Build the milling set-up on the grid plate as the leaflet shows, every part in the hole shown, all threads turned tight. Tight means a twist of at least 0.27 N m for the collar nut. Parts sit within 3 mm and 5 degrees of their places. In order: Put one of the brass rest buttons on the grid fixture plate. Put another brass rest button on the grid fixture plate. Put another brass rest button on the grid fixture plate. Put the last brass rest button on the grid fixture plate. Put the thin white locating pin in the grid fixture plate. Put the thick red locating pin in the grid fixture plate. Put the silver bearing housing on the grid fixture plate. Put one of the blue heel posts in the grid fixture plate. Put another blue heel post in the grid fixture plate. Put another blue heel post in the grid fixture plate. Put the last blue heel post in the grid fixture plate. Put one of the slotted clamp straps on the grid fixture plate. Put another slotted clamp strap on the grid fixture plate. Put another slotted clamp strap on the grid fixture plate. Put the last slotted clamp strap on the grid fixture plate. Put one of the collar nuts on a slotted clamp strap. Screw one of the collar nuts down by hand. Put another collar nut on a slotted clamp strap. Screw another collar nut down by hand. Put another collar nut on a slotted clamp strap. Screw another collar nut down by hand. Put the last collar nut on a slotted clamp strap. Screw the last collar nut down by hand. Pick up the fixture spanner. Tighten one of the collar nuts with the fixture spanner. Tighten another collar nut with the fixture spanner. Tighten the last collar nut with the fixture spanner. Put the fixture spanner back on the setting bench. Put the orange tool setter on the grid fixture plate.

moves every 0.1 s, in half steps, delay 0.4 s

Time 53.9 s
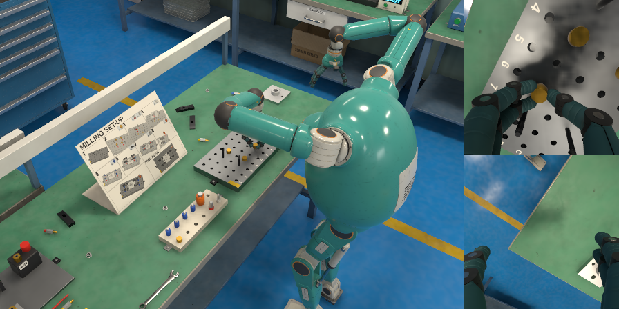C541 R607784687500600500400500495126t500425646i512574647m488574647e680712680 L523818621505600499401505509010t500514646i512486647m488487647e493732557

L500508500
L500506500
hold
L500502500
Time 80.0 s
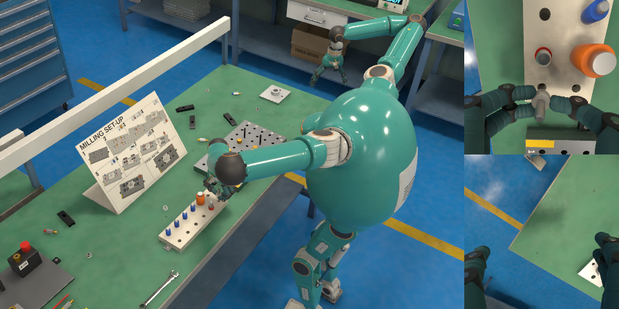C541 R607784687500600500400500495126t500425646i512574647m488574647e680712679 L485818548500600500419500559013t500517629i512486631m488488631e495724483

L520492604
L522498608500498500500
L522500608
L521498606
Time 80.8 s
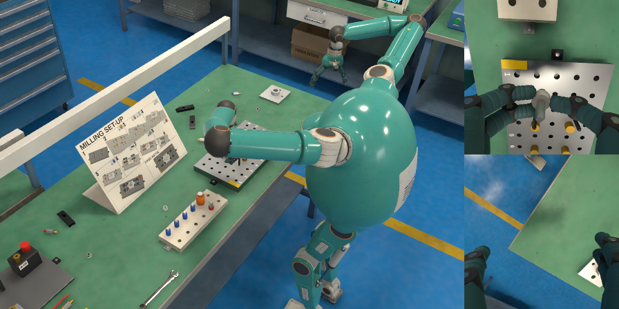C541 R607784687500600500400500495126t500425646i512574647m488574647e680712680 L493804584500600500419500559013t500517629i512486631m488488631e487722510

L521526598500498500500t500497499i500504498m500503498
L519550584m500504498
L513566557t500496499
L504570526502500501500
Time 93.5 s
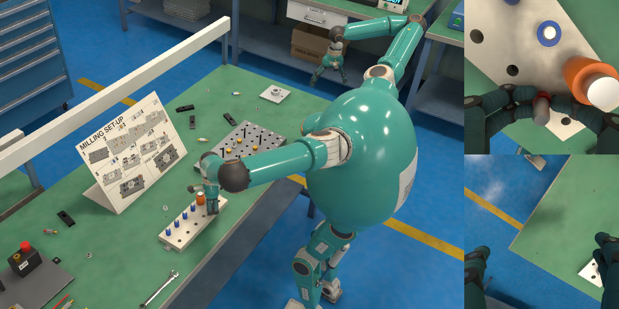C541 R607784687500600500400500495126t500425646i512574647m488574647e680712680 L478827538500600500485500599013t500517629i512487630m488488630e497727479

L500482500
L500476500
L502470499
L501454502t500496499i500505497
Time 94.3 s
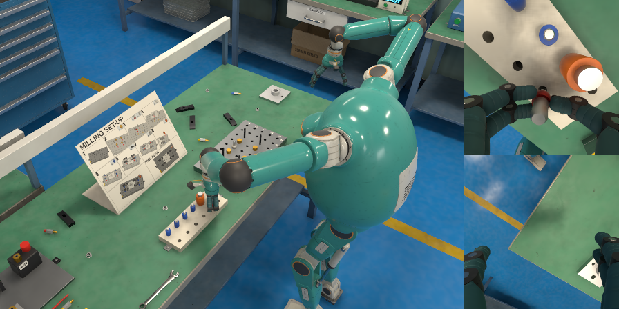C541 R607784687500600500400500495126t500425646i512574647m488574647e680712679 L479821538500600500485500599012t500517629i512487631m488487630e499725477

L532476595500528500500e460500568
L534492602500530500500
L534498602500532500500
L534500601500532500500
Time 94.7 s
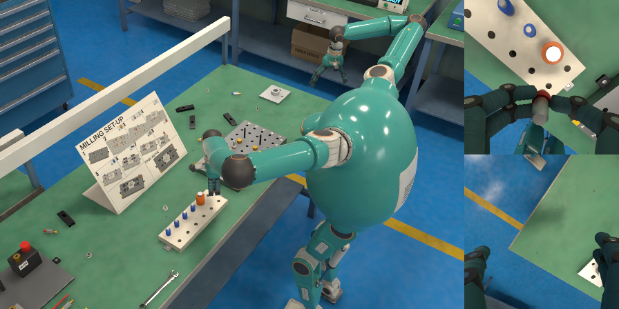C541 R607784687500600500400500495126t500425646i512574647m488574647e680712679 L481805546500600500493500600012t500517629i512487631m488487630e500720477

L534500601500530500500
L534500602502530499500e480508602
L534500602502532499500
L534502601500532500500
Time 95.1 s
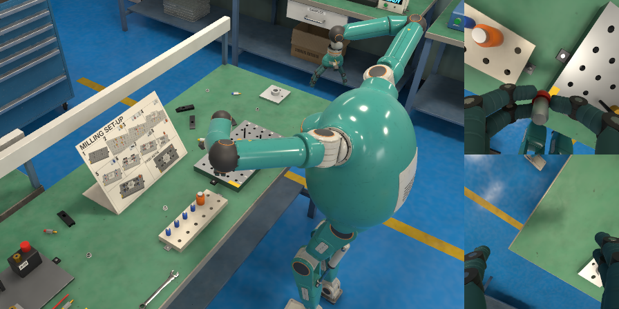C541 R607784687500600500400500495126t500425646i512574647m488574647e680712679 L489804568500600500517500598012t500517629i512487631m488487630e491722494

L535512598500530500500
L530534589502526499500
L524558574502522499500
L515568544500514500500
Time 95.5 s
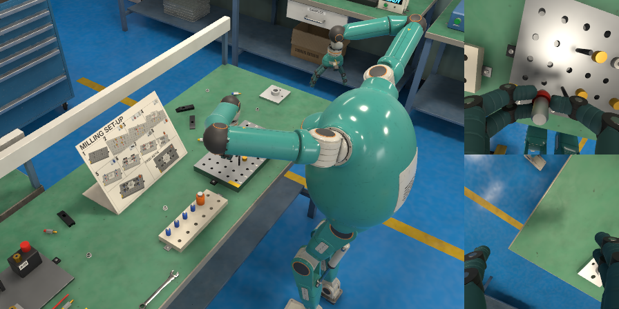C541 R607784687500600500400500495126t500425646i512574647m488574647e680712679 L497804591500600500540500591012t500517629i512487631m488487630e486724516

L507564517501506502500
L501538504502502501500
L500512500
hold
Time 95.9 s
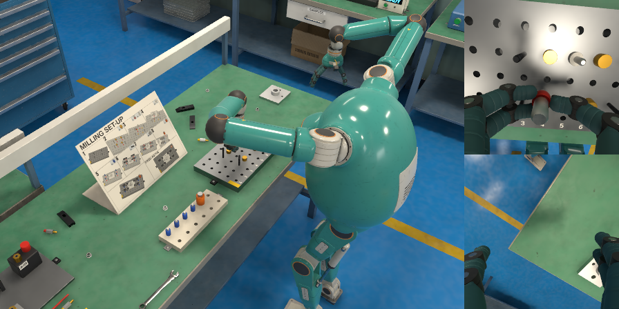C541 R607784687500600500400500495126t500425646i512574647m488574647e680712680 L503813609501600500557500582012t500517629i512487631m488488630e487732537

hold
hold
L499504498
L499508498
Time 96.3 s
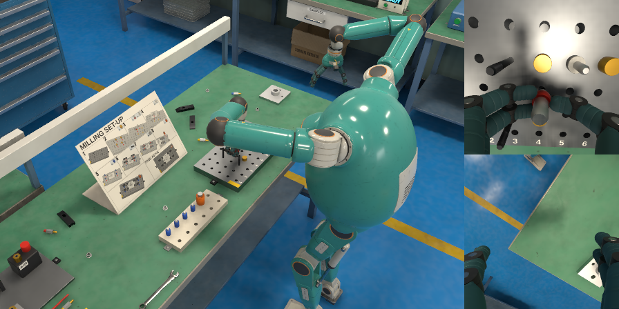C541 R607784687500600500400500495126t500425646i512574647m488574647e680712679 L503820610500600500558500581012t500517629i512487631m488487630e487737541

L499508498
L500506500
L500504500
L500504500
L500506500
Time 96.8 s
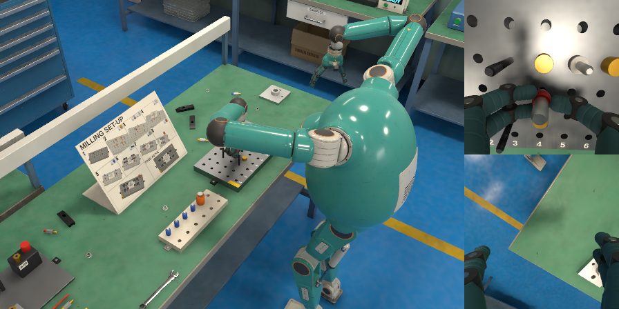C541 R607784687500600500400500495126t500425646i512574647m488574647e680712679 L503821610500600500558500581012t500517629i512487631m488487630e487737541

L500506500
L500506500
L500508500e502498506
L500508500
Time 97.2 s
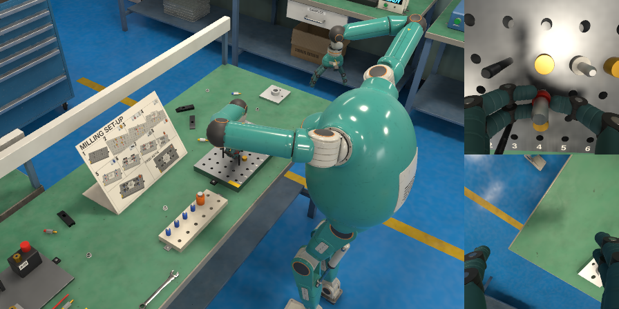C541 R607784687500600500400500495126t500425646i512574647m488574647e680712679 L503822610500600500558500581012t500517629i512487631m488487630e487738541

L500506500
L500506500
L500504500
L500504500
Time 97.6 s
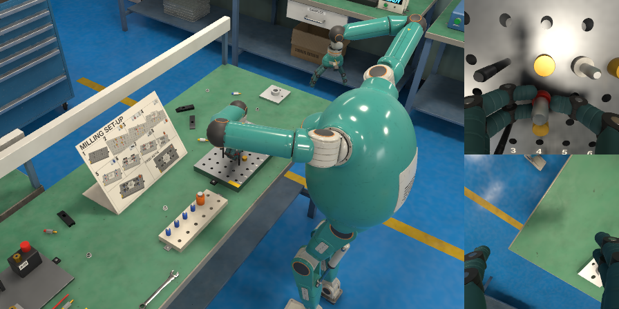C541 R607784687500600500400500495126t500425646i512574647m488574647e680712679 L503824610500600500558500581012t500517629i512487631m488488630e487739541

L500504500
L500504500
hold
L500506500
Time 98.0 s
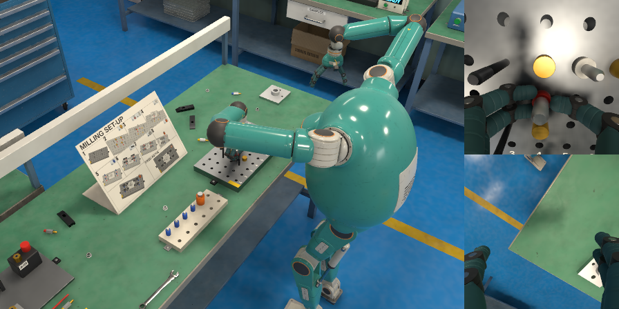C541 R607784687500600500400500495126t500425646i512574647m488574647e680712680 L503825610500600500558500581012t500517629i512487631m488488630e488739542

L500500500
hold
hold
hold
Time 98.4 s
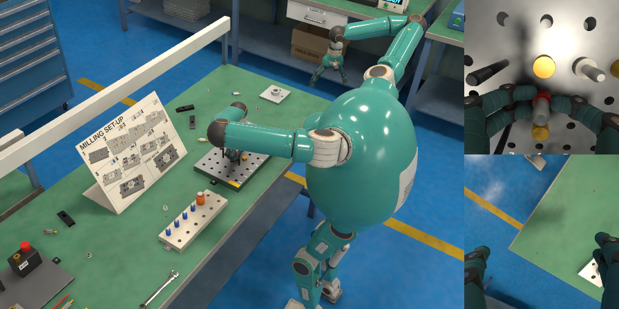C541 R607784687500600500400500495126t500425646i512574647m488574647e680712680 L503825610500600500558500581013t500517629i512487631m488488630e488739542

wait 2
Lt500497499m500503499
Lt500499500i500502499m500501500
Lt500501500i500499500m500499500
Lt500502500i500498500m500498500
Lt500503500i500496500m500496500
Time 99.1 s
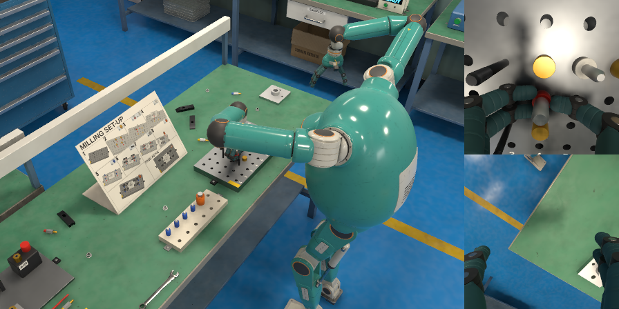C541 R607784687500600500400500495126t500425646i512574647m488574647e680712679 L503825610500600500558500581013t500517629i512487631m488488630e488739542

Lt500504500i500495500m500495500
Lt500508500i500492500m500491500
Lt500508500i500493500
Lt500507500
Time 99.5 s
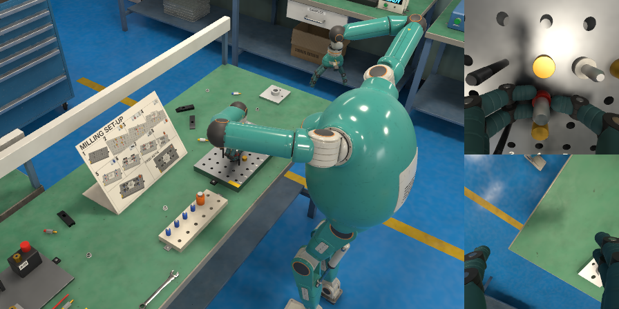C541 R607784687500600500400500495126t500425646i512574647m488574647e680712679 L504825610500600500558500581015t500519630i512486631m488487631e488739542

hold
Lt500503501
Lt500498500
Lt500497500
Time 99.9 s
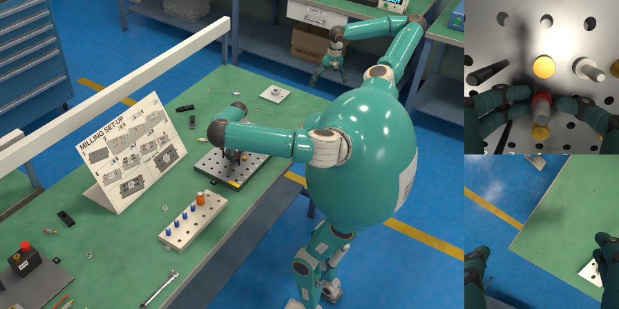C541 R607784687500600500400500495126t500425646i512574647m488574647e680712679 L503825610500600500558500581029t500525629i512479631m488479631e488739542

Lt500496500
Lt500497500
hold
hold
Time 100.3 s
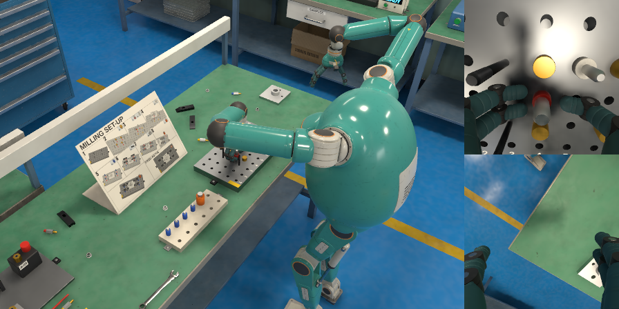C541 R607784687500600500400500495126t500425646i512574647m488574647e680712679 L503825610500600500558500581034t500528630i512477631m488477631e488739542

R478512517500508500500t500507500i500493500m500493500 L500472500
R454524536501516502500t500512500i500488500m500488500 L500440500
R438532552501522502500t500511500i500489500m500489500 L499418496
R430538560501524502500t500509499i500490499m500490499 L499410488
R426538561502526501500t500507500i500489500m500489500 L493426456
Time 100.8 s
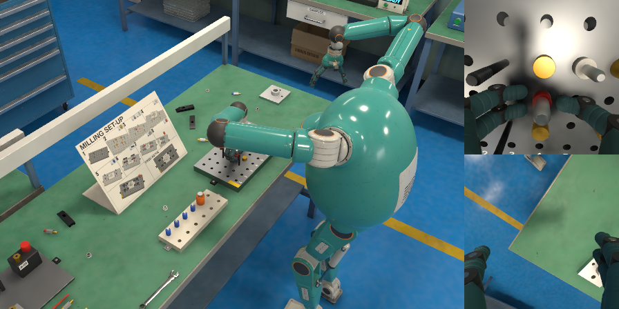C541 R607784687500600500400500495126t500425646i512574647m488574647e680712679 L503825610500600500558500581031t500525629i512477631m488477631e488739542

R424538562502528501500t500506500i500489500m500489500 L488450422
R424538562503526503500t500506500i500488500m500488500 L484470405
R424538562503526503500t500507500i500489500m500489500e424532525 L485480400
R425540564501526504500t500507500i500489500m500489500e418530520 L485486400
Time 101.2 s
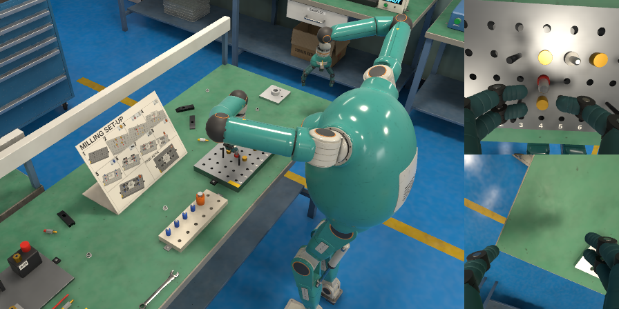C541 R594791698499600500401499510105t500438646i512560647m488560647e667717688 L503809609500600501558500581031t500525629i512477631m488477631e487730538

R425540564501526504500t500508500i500490500m500490500 L483488401
R423538564503528503500t500509500i500495500m500495500 L485488398e526478396
R426536561503526503500t500509500i500496500m500496500 L485488398e534478402
R438530552503522503500t500509500 L483486401e541480400
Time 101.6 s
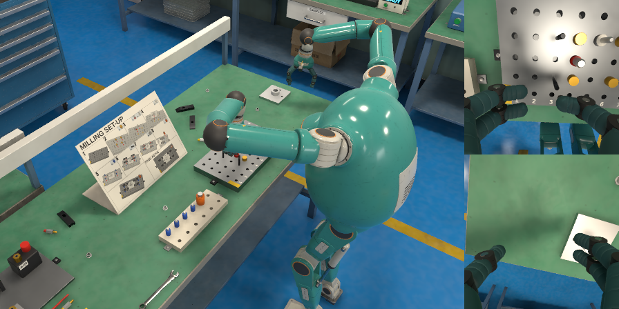C541 R577800711498600501405498531083t500446646i512546647m488546647e650725696 L500800589500600501558499581031t500525629i512477631m488477631e486724517

R454526541502516501500t500500499i500496500m500496500 L485488400
R473512522502510501500t500507499i500491499m500491499 L485486400
R492502507t500502500i500498500m500498500 L485488400
Rt500510499i500496499m500496499 L485488398
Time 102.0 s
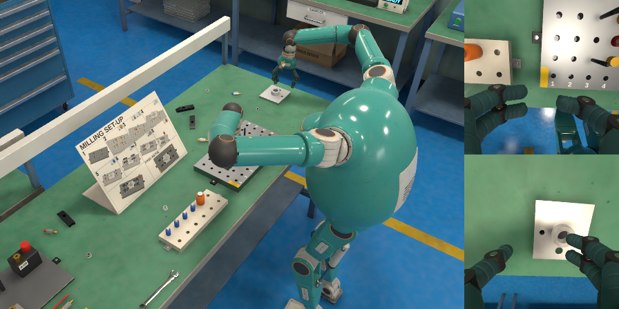C541 R561809725497600501413496549065t500456646i512538647m488538647e630733698 L496797567500600501558500581031t500525629i512477631m488477631e492719494

Rt500501500i500504500m500504500 L486488402
Rt500499500 L486488419
L488492439
L495496468
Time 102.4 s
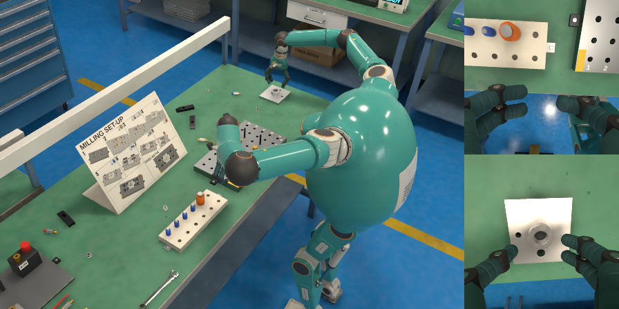C541 R554812731496600502418496556052t500462645i512532646m488532646e622737697 L493794544500600501558500581031t500525629i512477631m488477631e504716472

L499498490
hold
hold
R502518499500502500500
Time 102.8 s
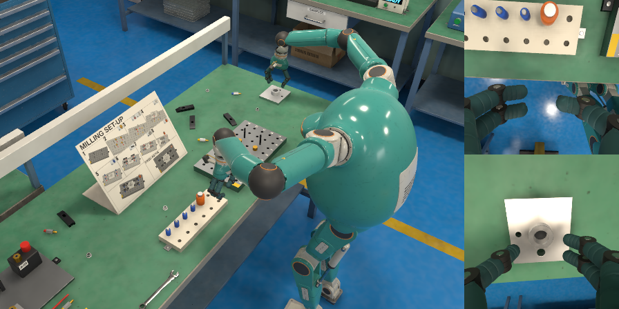C541 R554812731496600503418495556054t500464645i512535646m488535646e622737697 L490792526500600501558500581031t500525629i512477631m488477631e519713459

R502536499
R502540499500502500500
R500534500
R500530500
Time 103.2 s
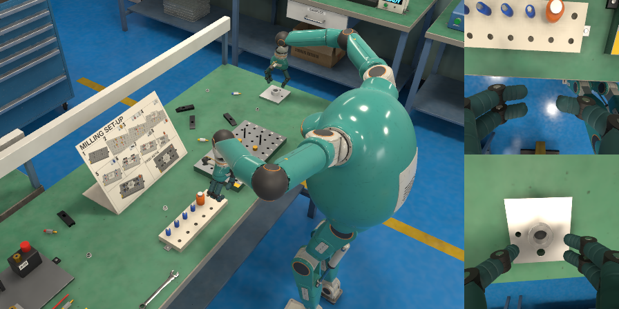C541 R554812731496600503418495556055t500463645i512535646m488535646e622737697 L490792525500600500558500581031t500525629i512477631m488477631e520713459

R502526499
R500516500
hold
hold
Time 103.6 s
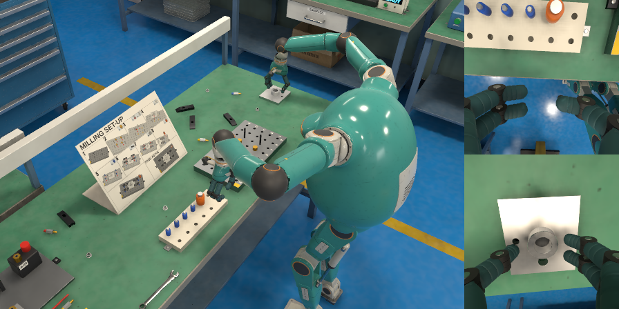C541 R555821731496600503418495558055t500463645i512535646m488535646e621741697 L490792525500600500558500581031t500525629i512477631m488477631e520713459

Rt500504500i500496500m500496500
Rt500505500i500495500m500495500
hold
Rt500505500i500495500m500495500
Rt500505500i500495500m500495500
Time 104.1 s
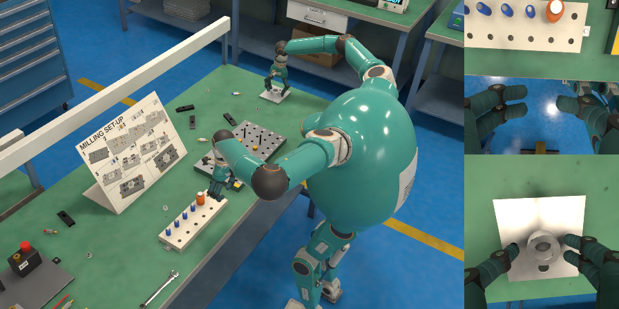C541 R555824730496600503418495558055t500463645i512535646m488535646e620743697 L490792525500600500558500581031t500525629i512477631m488477631e520713459

Rt500505500i500495500m500495500
Rt500505500i500495500m500495500
Rt500505500i500501500m500501500
R502500499t500500501i500499500m500499500
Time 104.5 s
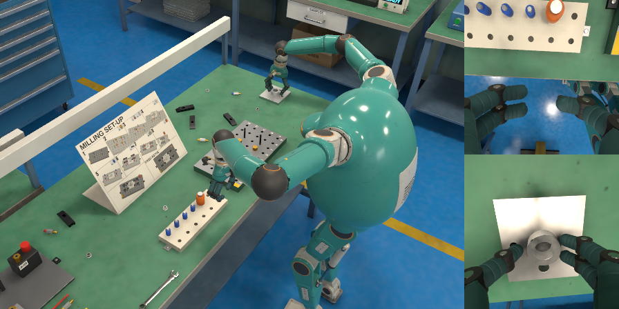C541 R555824731496600503418495558044t500469645i512530646m488530646e620743697 L490792525500600500558500581031t500525629i512477631m488477631e520713459

Rt500508497i500493498m500493498
Rt500516494i500484496m500485496
Rt500523491i500480494m500480494
L500500500
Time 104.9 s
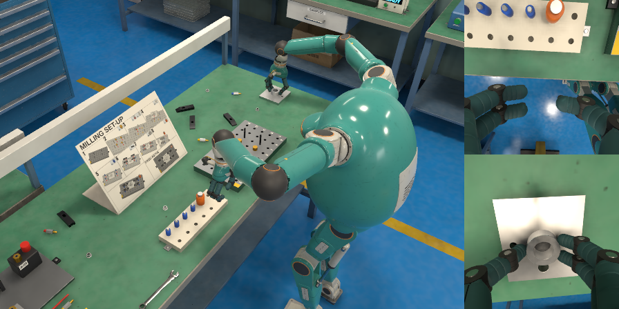C541 R555824731496600503418495558038t500473646i512528647m488528647e620743697 L490792525500600500558500581031t500525629i512477631m488477631e520713459

Ri500480494
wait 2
R500476500
R500450500
R498416499e511454501
R497398490500494500500e511446501
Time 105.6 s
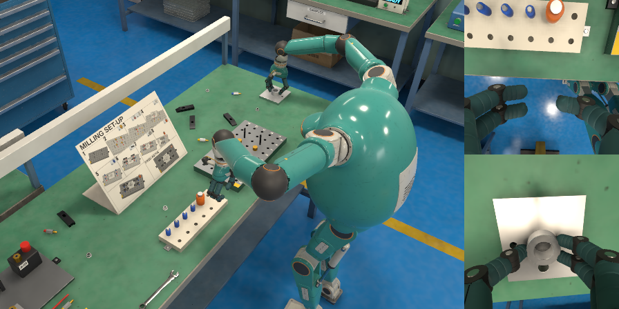C541 R555824731496600503418495557033t500475645i512526646m488525646e621743697 L490792525500600500558500581031t500525629i512477631m488477631e520713459

R485406465499474498500e508454500
R476434438499452496500e499468498
R467460424501440498500e493482498
R466478420501436498500e486488496
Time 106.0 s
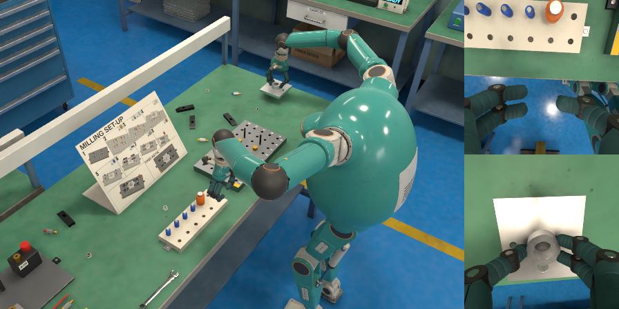C541 R555811730496600503418495557033t500475645i512526646m488525646e622737697 L490792525500600500558500581031t500525629i512477631m488477631e520713459

R467494416501434496500e478496496
R465496418501434498500e474498495
R465498418499434498500e469500494
R465496418499434498500e466500491
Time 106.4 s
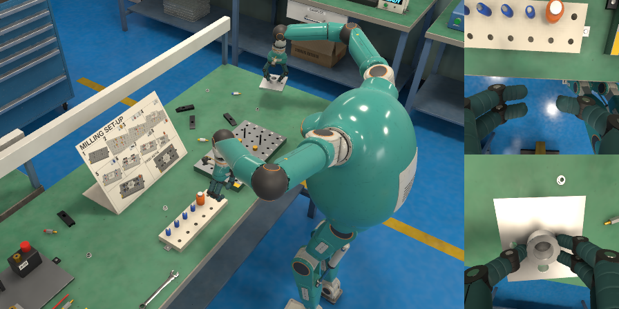C541 R549799717497600502403497523033t500475645i512526646m488525646e623730697 L490792525500600500558500581031t500525629i512477631m488477631e520713459

R465498417499434496500e462502490
R465496418499436496500e457502490
R467498418499436498500e457504488
R466494418500434500500e456502484
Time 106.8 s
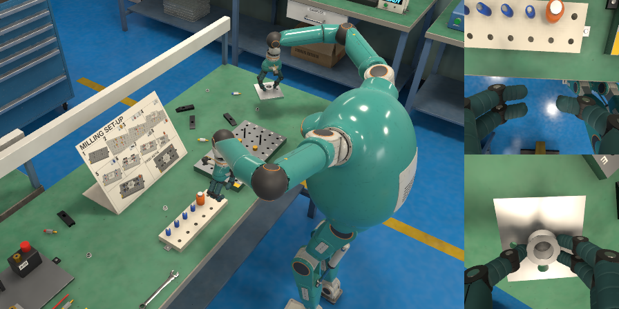C541 R541798699498600501404499472033t500475645i512526646m488525646e618729696 L490792525500600500558500581031t500525629i512477631m488477631e520713459

R467496418499434498500e453502481
R469500417499436496500e448504478
R467498418498436499500e449504475
R465496418498434501500e448504472
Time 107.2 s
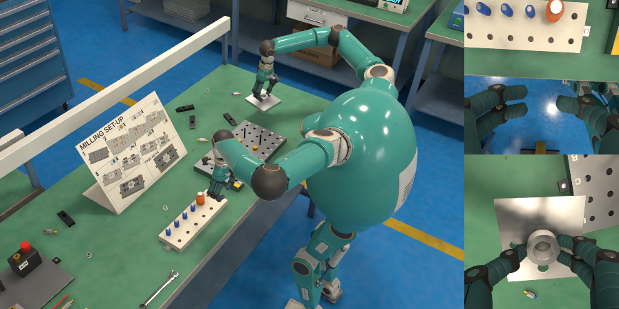C541 R534798681500600500430500429033t500475645i512526646m488525646e608730693 L490792525500600500558500581031t500525629i512477631m488477631e520713459

R465496418498434501500e445504468
R465496418498434499500e444504465
R467496418498434499500e445504462
R467496418498434501500e446504458
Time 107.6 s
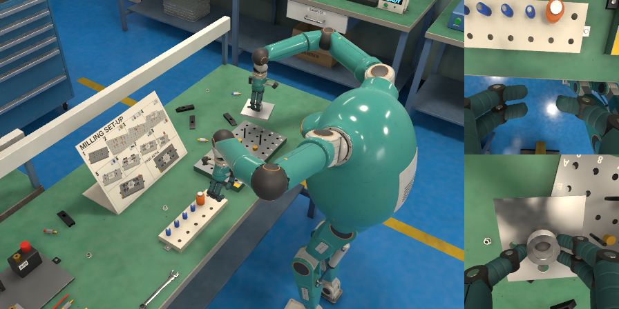C541 R526798662501600499473500404033t500475645i512526646m488525646e597731688 L490792525500600500558500581031t500525629i512477631m488477631e520713459

R468498420498436501500e447506455
R466498420498436501500e448506451
R465504418498434501500e449508446
R469512422496436501500e453512445
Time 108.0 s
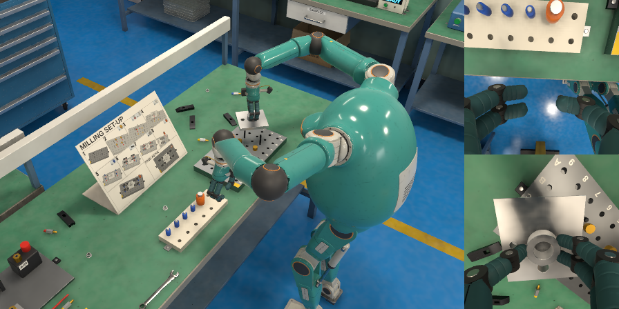C541 R519798644503600498524498403033t500475645i512526646m488525646e585732680 L490792525500600500558500581031t500525629i512477631m488477631e520713459

R476526440498452501500e466520456
R485536463498470501500e478522469
R493524483498484501500
hold
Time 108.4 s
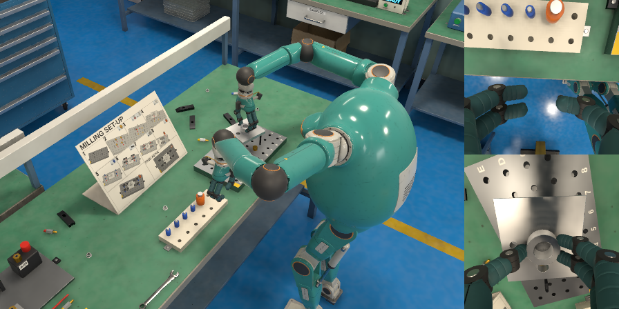C541 R511800626504600498568496427033t500475645i512526646m488525646e573734669 L490792525500600500558500581031t500525629i512477631m488477631e520713459

R500498500
hold
hold
R502498499501500498500
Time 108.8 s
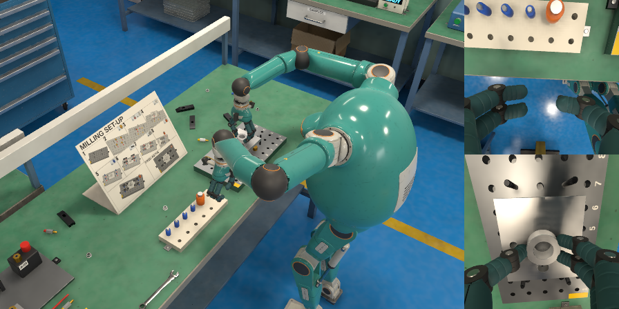C541 R508806619504600497582495443033t500475645i512526646m488525646e568738662 L490792525500600500558500581031t500525629i512477631m488477631e520713459

R503500497501500496500
R501502496
R501504498 L500500500
R502502499
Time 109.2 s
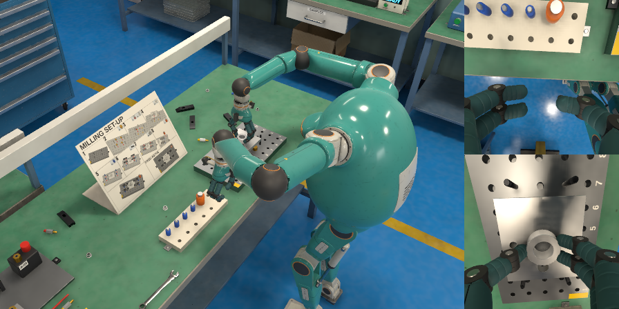C541 R508806619504600497582495442033t500475645i512526646m488525646e568738662 L490792525500600500558500581031t500525629i512477631m488477631e520713459

R500502500
hold
R500502500
R500502500
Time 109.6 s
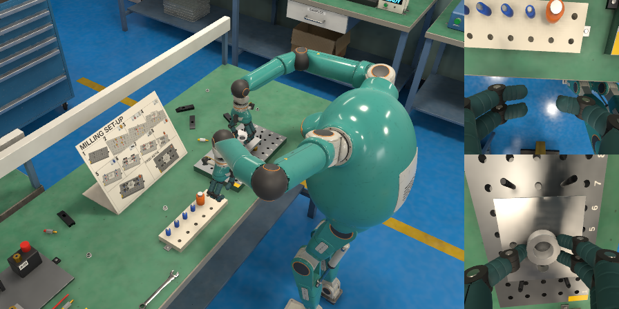C541 R509807618506600497582494442033t500475645i512526646m488525646e567739661 L490792525500600500558500581031t500525629i512477631m488477631e520713459

R500504500
R500504500
R500506500
R500506500
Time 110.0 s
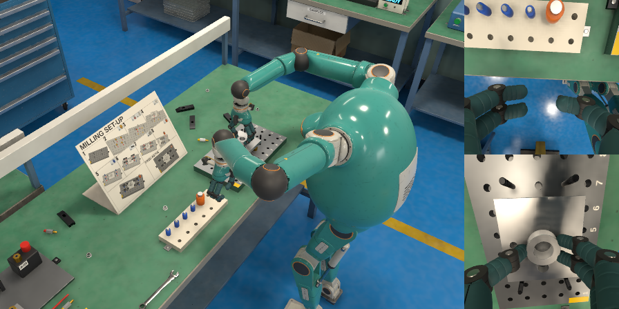C541 R509808618506600497582494442033t500475645i512526646m488525646e567740661 L490792525500600500558500581031t500525629i512477631m488477631e520713459

R500506500
R500506500
R500506500
R500504500
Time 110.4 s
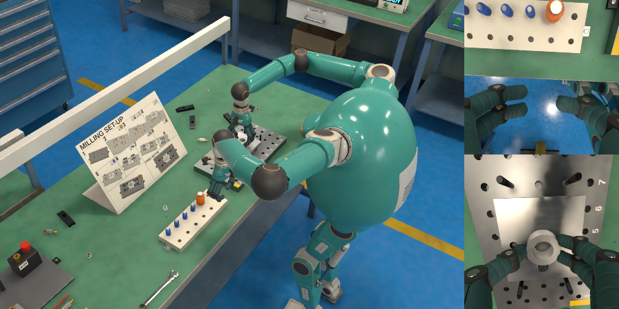C541 R509810618506600497582494443033t500475645i512526646m488525646e567741661 L490792525500600500558500581031t500525629i512477631m488477631e520713459

hold
R500500500
hold
R500500500
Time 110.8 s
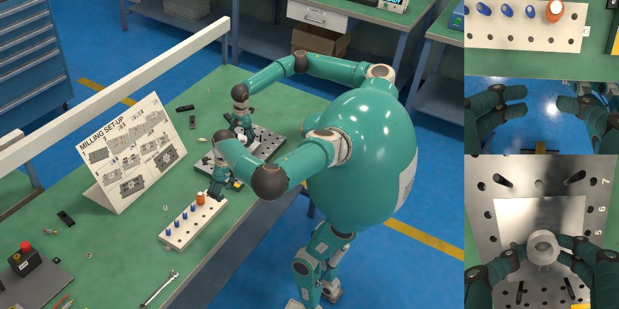C541 R509812618506600497582494443033t500475645i512526646m488525646e567742660 L490792525500600500558500581031t500525629i512477631m488477631e520713459

R500502500
R500504500
R500496500
hold
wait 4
